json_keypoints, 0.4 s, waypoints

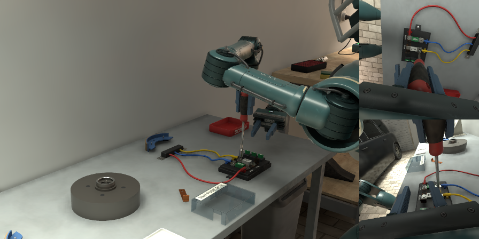R 384 -60 118, -14 95 -29, 99 15 0, 42. L 427 -13 206, 0 0 -100, 100 -9 0, 33. Base. Camera -286 1294 652, 57 -76 -31, -80 -60 2
{"right": {"points": [401.3, -173.4, 152.5, 353.8, -64.5, 117.4, 415.0, -55.3, 117.6]}, "left": {"points": [426.4, -13.0, 326.2, 453.0, -14.9, 206.2, 400.4, -10.4, 206.1]}, "base": [0.0, 0.0, 0.000]}

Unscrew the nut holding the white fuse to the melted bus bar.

{"right": {"points": [400.5, -173.2, 152.2, 353.2, -64.1, 117.2, 414.4, -55.1, 117.3]}, "left": {"points": [427.8, -11.4, 338.2, 435.5, -14.9, 218.1, 416.3, -9.2, 218.4]}, "base": [0.0, 0.3, 0.000]}
